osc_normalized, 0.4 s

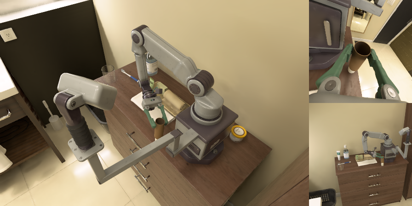R 131 133 137, -90 32 -30, 30 95 11, 40. Camera -271 493 832, 53 -44 -73, -64 -77 0

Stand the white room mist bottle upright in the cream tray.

[0.000, -0.032, 0.209, 0.066, -0.003, 0.107, 0.28]
